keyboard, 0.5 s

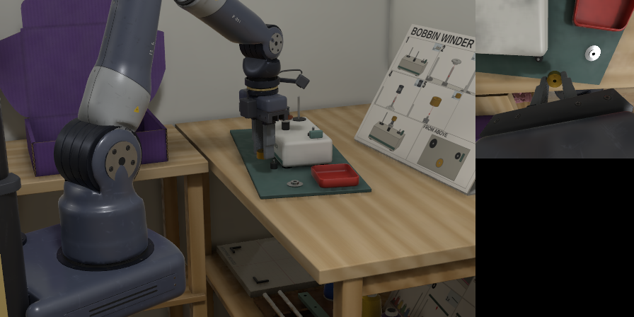R 43 476 1548, 1 100 2, 51 1 -86, 27. Base. Camera 1337, -1 30 95, 100 2 0

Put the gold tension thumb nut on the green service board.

> a1 f19 s2 x10
